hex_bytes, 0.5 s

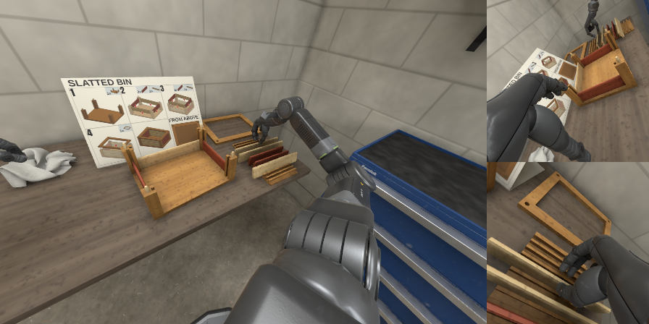R 123 401 632, 0 100 0, -56 0 83, 16, tips 15 31 124, 23 62 125, 6 62 125, -10 40 66, -21 39 60. L -423 262 189, 20 94 29, -53 35 -77, 96, tips 15 12 123, 21 -106 124, 4 -106 125, -13 -107 122, -28 -104 102. Base. Head -54 36. Camera 475, 9 65 75, 99 -13 0

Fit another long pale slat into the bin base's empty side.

8058088A17EF7F07FFD58800800800800800800800800800800800800800800800800800800800800800000800800800800800800800800800800800800800800800800800800800800
